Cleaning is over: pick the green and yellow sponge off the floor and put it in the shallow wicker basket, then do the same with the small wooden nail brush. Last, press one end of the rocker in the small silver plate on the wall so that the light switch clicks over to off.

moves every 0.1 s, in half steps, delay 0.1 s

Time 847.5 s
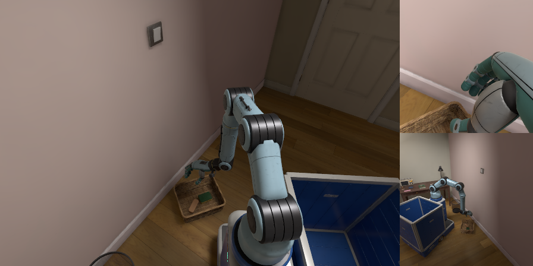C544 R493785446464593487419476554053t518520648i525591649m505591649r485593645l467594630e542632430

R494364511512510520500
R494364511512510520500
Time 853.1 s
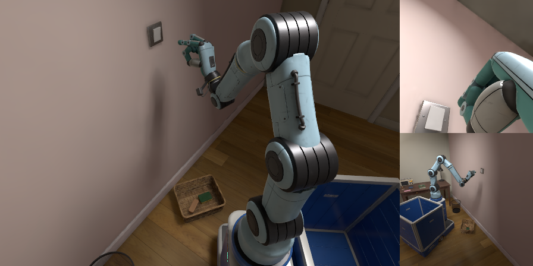C544 R484594467421487559526404513000t526553596i520557648m507552588r488548579l473546571e543550364

R427470541
R429476542
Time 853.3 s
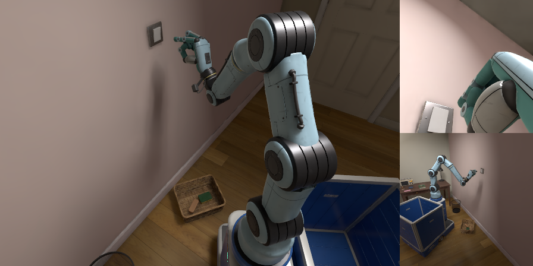C544 R478591470421486559526404513000t525552596i521557648m508552588r488548579l473546571e540550365

R439482536
R453492530
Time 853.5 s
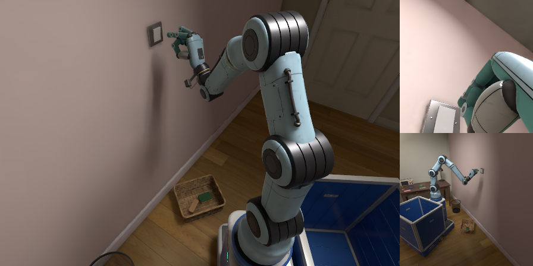C544 R472589474421487559526404513000t525552596i521557648m508552588r488548579l473546571e538551367

R469496520
R485500512
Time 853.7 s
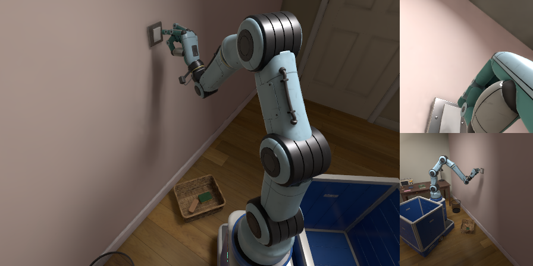C544 R468588477421487559526404513000t525552596i521557648m508552588r488548579l473546571e536552369

hold
hold
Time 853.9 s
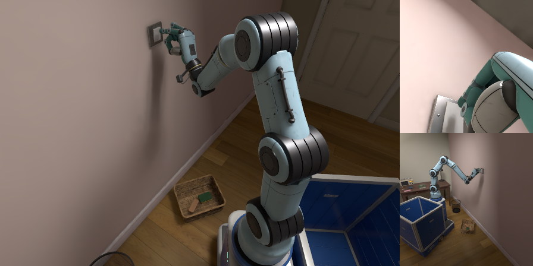C544 R466588478421487559526404513000t525552596i521557648m508552588r488548579l473546571e536552369

hold
R497500501
R494500503
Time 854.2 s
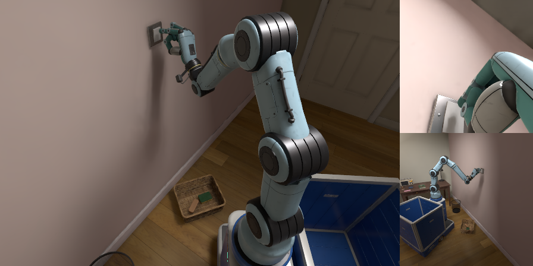C544 R466588478421487560526404513000t525552596i521557648m508552588r488548579l473546571e536552369

R491500504
R490498506
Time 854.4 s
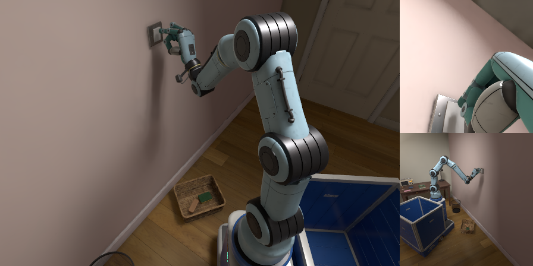C544 R466588478421487559526404513000t525552596i521557648m508552588r488548579l473546571e536552370

R490500506
R491500509
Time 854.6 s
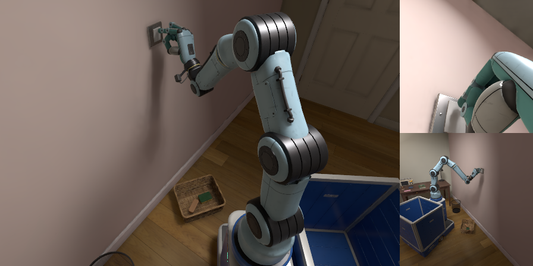C544 R465588478421487559526404513000t525552596i521557648m508552588r488548579l473546571e535553370

R491500509
R490500506i500501500
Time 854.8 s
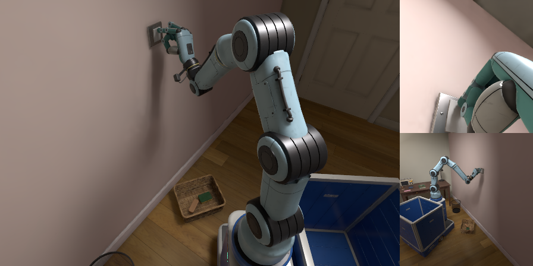C544 R464588479421487559526404513000t525552596i521556648m508552588r488548579l473546571e535553371

R489500508
R490500506i500499500
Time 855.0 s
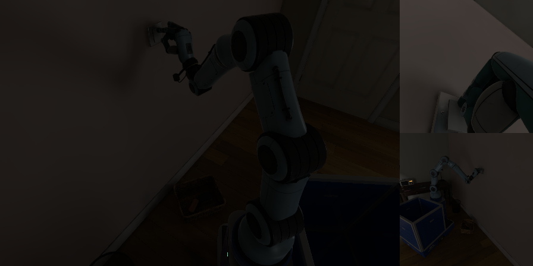C544 R463588480421487559526404513000t525552596i521557648m508552588r488548579l473546571e534553371

R487500507i500502501
R500500500
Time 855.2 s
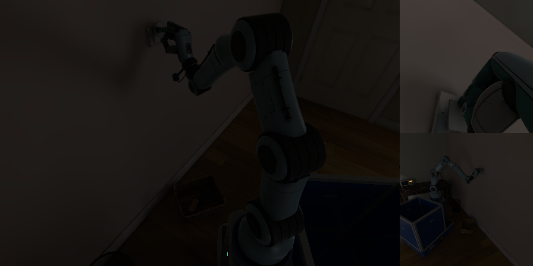C544 R463588480421486559526404513000t525552596i521555648m508552588r488548579l473546571e534553371

Ri500503501
hold
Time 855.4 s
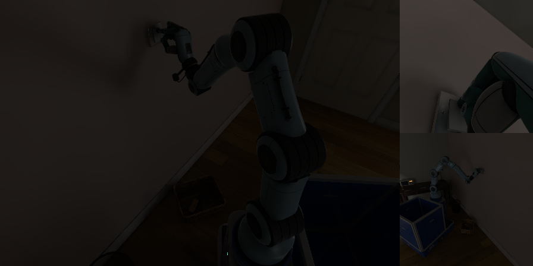C544 R463588480421487559526404513000t525552596i521556648m508552588r488548579l473546571e534553371

hold
Ri499502501
